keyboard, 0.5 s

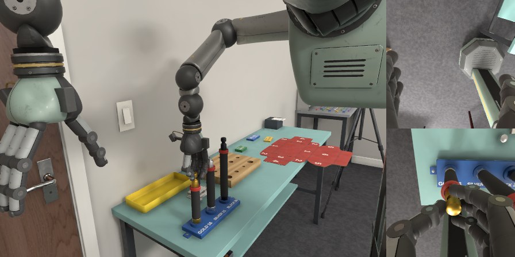R -12 358 757, 0 100 0, 55 0 84, 14, tips 0 -13 143, 23 7 143, 0 19 147, -23 7 144. L -206 156 346, 0 100 0, 48 0 88, 126, tips 0 76 145, 23 -74 147, 0 -74 147, -23 -74 147. Base. Camera 524, -1 26 97, 100 4 0

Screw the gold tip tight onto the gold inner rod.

R> w2 e61 x13 ring 0 -1 0
